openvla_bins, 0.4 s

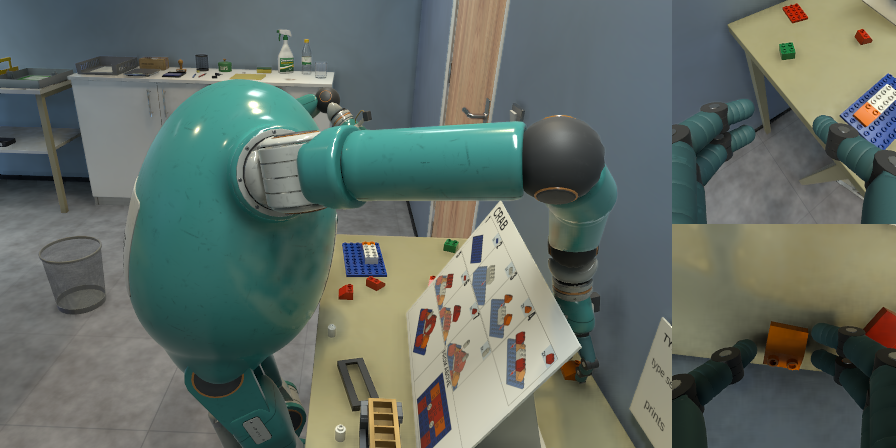R 412 244 906, 17 90 40, -14 -37 92, 42, tips 0 -30 146, 12 29 147, -12 29 147. L 113 -159 1406, 59 79 -16, -63 33 -71, 45, tips 0 31 146, 12 -31 146, -12 -30 147. Base. Camera 1422, 2 -90 -43

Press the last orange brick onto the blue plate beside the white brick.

128 128 128 127 129 129 71 128 131 128 128 126 128 128 126 128 128 128 128 128 128 128 91 128 128 128 128 128 128 128 128 128 128 128 128
